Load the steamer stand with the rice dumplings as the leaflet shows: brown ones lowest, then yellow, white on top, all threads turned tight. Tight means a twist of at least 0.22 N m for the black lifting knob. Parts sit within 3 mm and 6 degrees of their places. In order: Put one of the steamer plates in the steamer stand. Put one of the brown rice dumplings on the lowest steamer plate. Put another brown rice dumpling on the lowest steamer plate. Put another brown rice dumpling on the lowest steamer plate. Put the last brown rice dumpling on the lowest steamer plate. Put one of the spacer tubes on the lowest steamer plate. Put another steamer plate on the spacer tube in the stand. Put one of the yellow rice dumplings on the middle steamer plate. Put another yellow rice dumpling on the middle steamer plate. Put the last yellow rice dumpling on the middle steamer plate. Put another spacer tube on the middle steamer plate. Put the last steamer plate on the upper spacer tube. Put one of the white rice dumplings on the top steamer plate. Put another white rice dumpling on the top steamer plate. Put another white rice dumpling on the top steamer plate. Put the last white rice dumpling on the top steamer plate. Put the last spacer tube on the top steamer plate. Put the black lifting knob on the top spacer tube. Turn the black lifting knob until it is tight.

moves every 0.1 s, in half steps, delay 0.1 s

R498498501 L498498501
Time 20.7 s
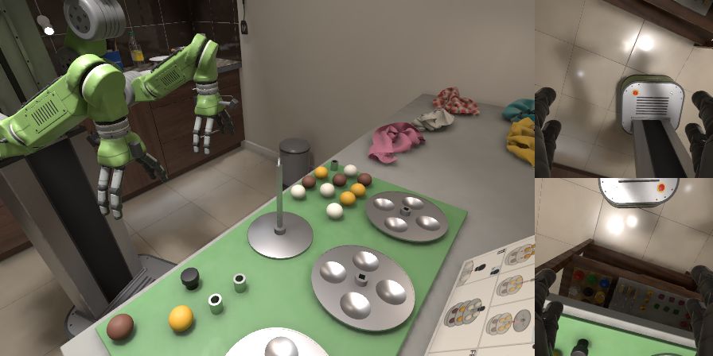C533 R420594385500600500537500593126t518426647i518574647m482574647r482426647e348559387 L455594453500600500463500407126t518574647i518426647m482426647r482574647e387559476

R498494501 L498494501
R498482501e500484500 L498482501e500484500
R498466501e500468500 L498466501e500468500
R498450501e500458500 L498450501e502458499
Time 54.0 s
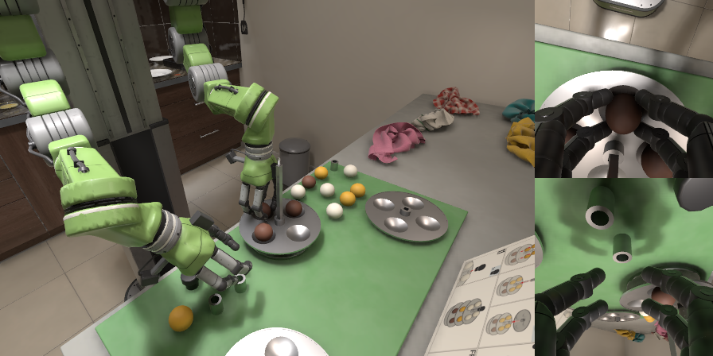C533 R481603340552579532449500586034t518475647i518525647m482526647r482475647e398556379 L493610387500600500553500585021t519518646i518481646m482481646r482518646e455551455

Lt500506500i500494500m500494500r500506500
Lt500506500i500494500m500494500r500506500
L499498503t500505500r500505500
L499490503
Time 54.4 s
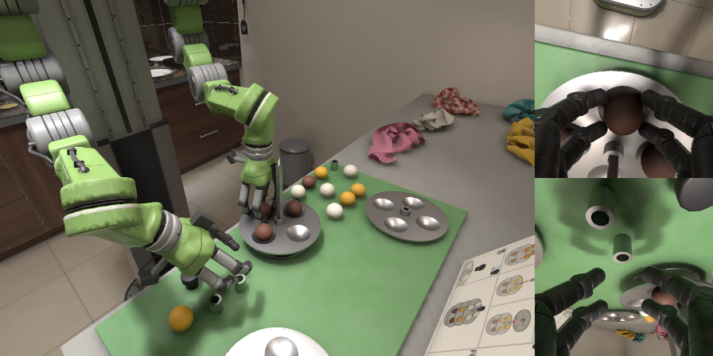C533 R481603340552579532449500586034t518475647i518525647m482526647r482475647e398556379 L493610387500600500553500585033t519525646i518475646m482475646r482524646e455551455

L497480503
L498468505
L500458511
L512460523
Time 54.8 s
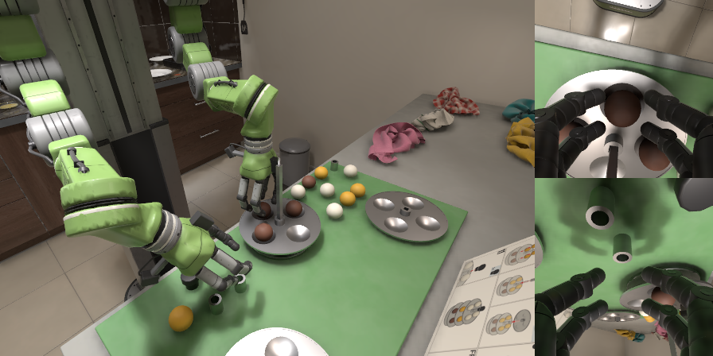C533 R481603340552579532449500586034t518475647i518525647m482526647r482475647e398556379 L493605388500600500553500585036t519526646i518474646m482474646r482526646e455550455

L527468539
L543480556500496500500
L552490567500488500500
L551496565500468500500
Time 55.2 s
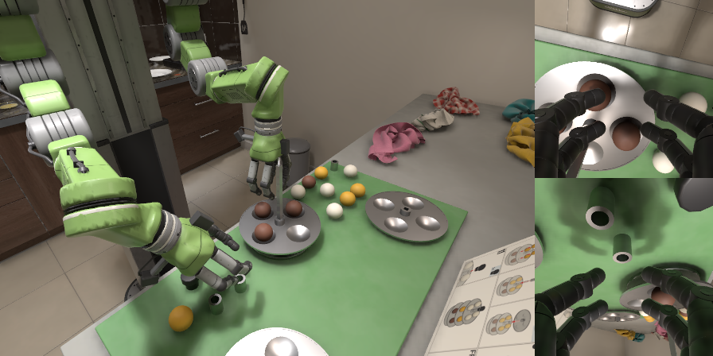C533 R481603340552579532448500586034t518475647i518525647m482526647r482475647e398556379 L499599397500600499551500586036t519526646i518474646m482474646r482526646e455547459

L546500559503448501500
L541500550502438499500
L536502545502434499500
L533502542500434500500
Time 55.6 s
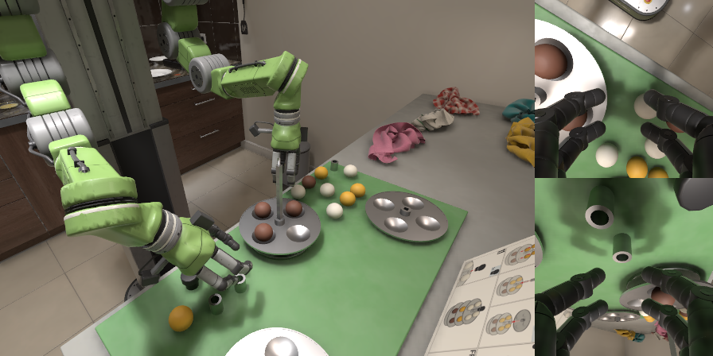C533 R481603340552579532449500586034t518475647i518525647m482526647r482475647e398556379 L509600409500600500516500599036t519526646i518474646m482474646r482526646e456546463

L532502541500434500500
L532504539502436499500
L532504541502436499500
L535504542499438498500
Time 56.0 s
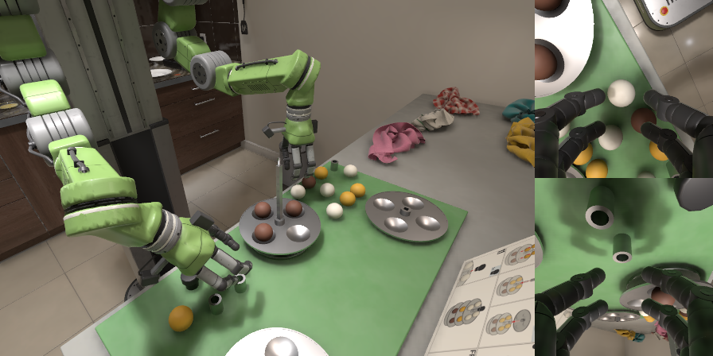C533 R481603340552579532449500586034t518475647i518525647m482526647r482475647e398556379 L516601417499600500468499595036t519526646i518474646m482474646r482526646e457545465

L532504541499442498500e509502505
L529506538500452500500e510504504
L525510533502464499500e510504502
L516514523502478499500
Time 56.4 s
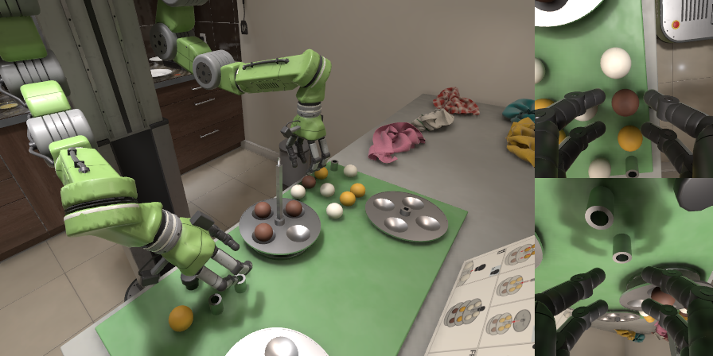C533 R481603340552579532449500586034t518475647i518525647m482526647r482475647e398556379 L524602425499600500434500575036t519526646i518474646m482474646r482526646e459545466

L507514512499490498500
L502508504
hold
hold
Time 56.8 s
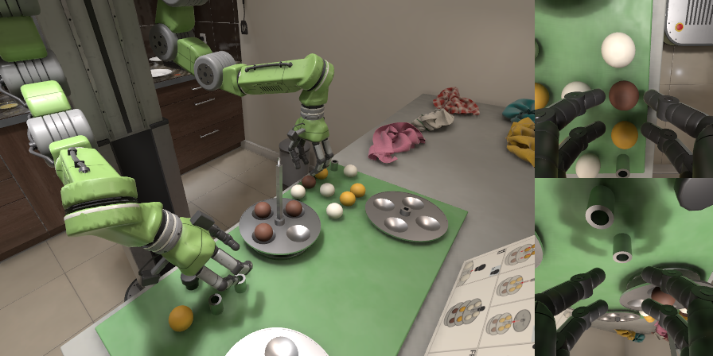C533 R481603340552579532449500586034t518475647i518525647m482526647r482475647e398556379 L525604427500600500429500570036t519526646i518474646m482474646r482526646e459545467

hold
L499514503
L500530504
L500542504
L499546503
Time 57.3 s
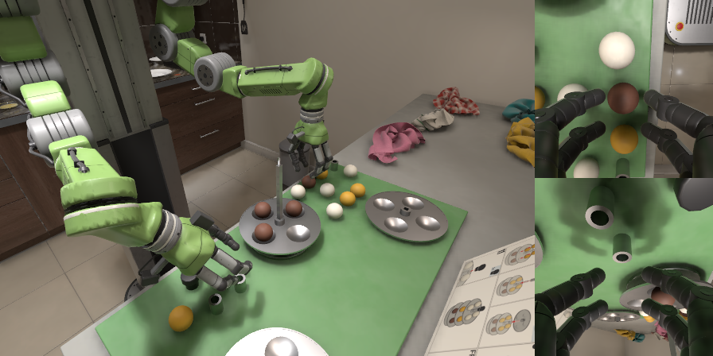C533 R481603340552579532449500586034t518475647i518525647m482526647r482475647e398556379 L525608427500600500429500571036t519526646i518474646m482474646r482526646e459547467

L499540503
L498528501t500498500i500502500m500502500r500498500
L498514501t500493500i500508500m500507500r500493500
L498506501t500489500i500511500m500511500r500489500
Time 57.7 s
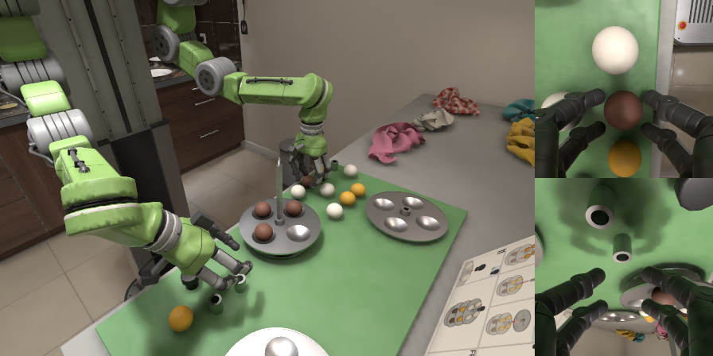C533 R481603340552579532449500586034t518475647i518525647m482526647r482475647e398556379 L526616427500600500429500571036t519526646i518474646m482474646r482526646e459550467

L498500501t500495500i500504500m500505500r500496500
Lt500498499i500505498m500505498r500495498
Lt500498499i500506498m500505498r500495498
Lt500495499i500508498m500506498r500493498
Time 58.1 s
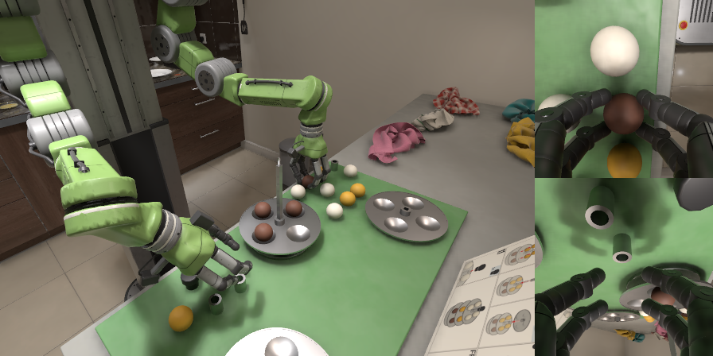C533 R481603340552579532449500586034t518475647i518525647m482526647r482475647e398556379 L526617427500600500429500571023t519519646i518481646m482480646r482519646e459550467

Lt500497499i500505499m500503499r500496499
Li500504499
L499492503m500503500
L499480503
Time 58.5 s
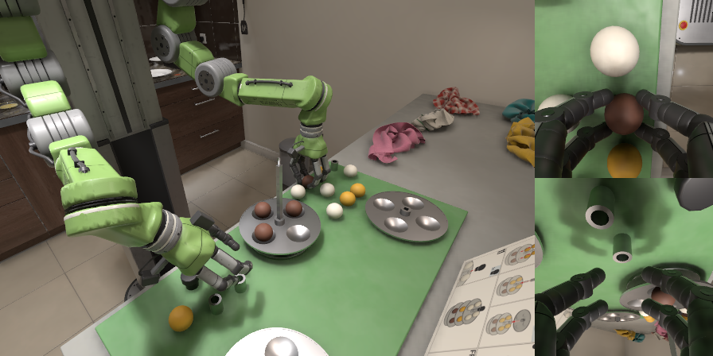C533 R481603340552579532449500586034t518475647i518525647m482526647r482475647e398556379 L526617427500600500429500571020t519518646i518482646m482481646r482518646e459550467

L498464501500498500500
L498452496500496500500
L500450478500488500500
L500456459501476502500
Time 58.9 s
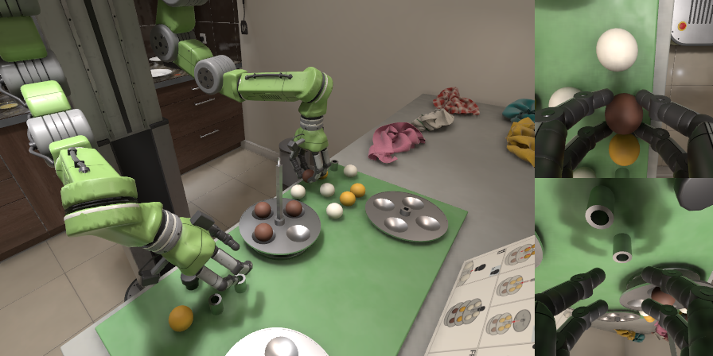C533 R481603340552579532449500586034t518475647i518525647m482526647r482475647e398556379 L526610427500600500428501570020t519518646i518482646m482482646r482518646e459548467

L500464433501462502500t500497500i500504499m500504499
L500472413500450500500r500496499
L499480405500440500500t500497499i500505498m500505498r500495499
L499486405500434500500t500497499
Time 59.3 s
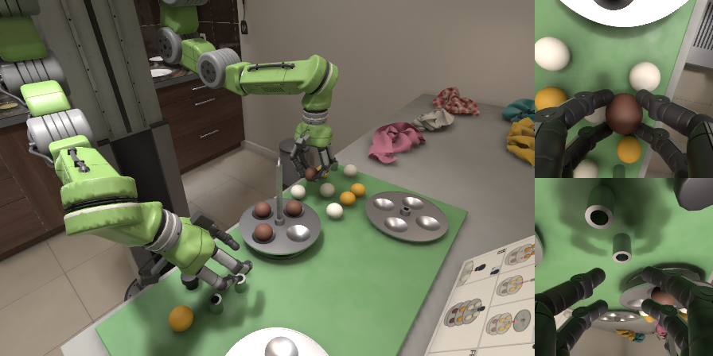C533 R481603340552579532449500586034t518475647i518525647m482526647r482475647e398556379 L526603414500600500413500549019t519518646i518482646m482482646r482518646e464542460

L499490409497434499500r500495499
L498490412497434499500
L495490411497434499500i500504499m500503499
L491490411497434499500
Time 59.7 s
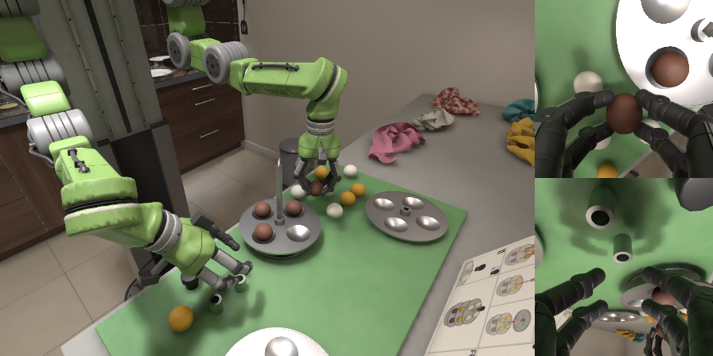C533 R481603340552579532449500586034t518475647i518525647m482526647r482475647e398556379 L526601394500600501400500503019t519518646i518483646m482483646r482518646e471536449

Re503498497 L482492410497436499500e519480438
L472494414497440499500
L462498429499450498500m500504499
L455504450499460498500
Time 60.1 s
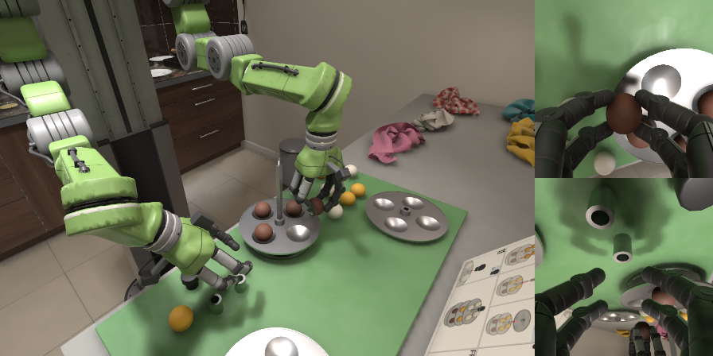C533 R481603340552579532449500586034t518475647i518525647m482526647r482475647e398556379 L522600375500600501409500458018t519517646i518483646m482483646r482517646e475531436

L458518477498472501500
L468530496498484501500
L481530506498492501500i500503499m500503499r500497499
L492520506m500502499
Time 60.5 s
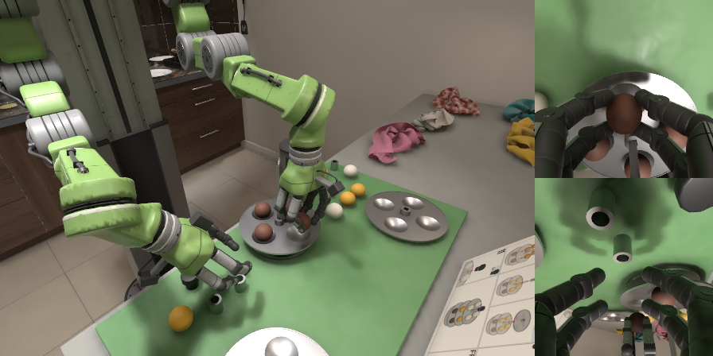C533 R480603340552579532449500586034t518475647i518525647m482526647r482475647e398556379 L514603368500600501420500439018t519517646i518483646m482483646r482517646e472531432

R501500502 L496510506
hold
Lt500498499
hold
